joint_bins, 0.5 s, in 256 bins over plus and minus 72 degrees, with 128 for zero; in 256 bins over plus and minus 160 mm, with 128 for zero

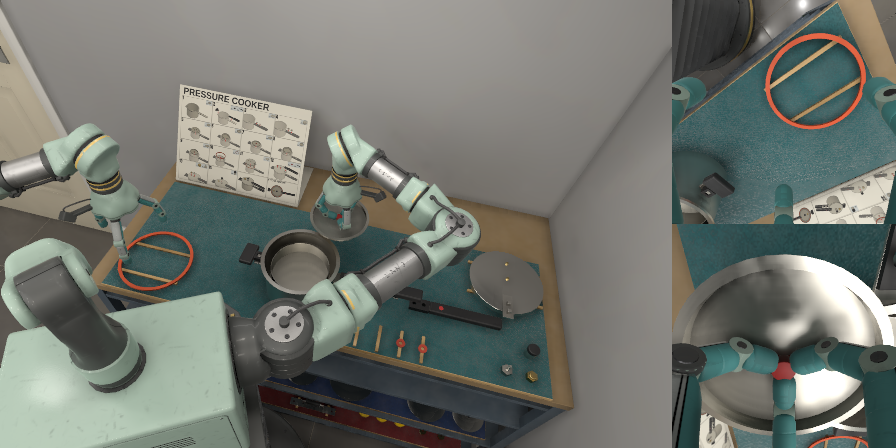R joints 92 75 -82 111 -129 122 54, 408 -429 184, 1 -1 -100, -49 87 -1, 11, tips 0 -14 131, 11 7 132, -12 7 131. L joints 96 22 -79 107 -126 126 97, 440 55 227, 0 0 -100, 57 82 0, 130, tips 0 73 147, 63 -36 147, -63 -37 147. Torso joints 303. Base. Camera -232 -177 976, 60 -23 -76, -28 -96 7

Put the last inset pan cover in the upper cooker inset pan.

118 120 133 163 132 121 175 21 128 128 128 128 128 128 128 128 128 128 128 128 128 128 128 128 234 128 128 128 128 128 128 128 128 128 129 128 128 128
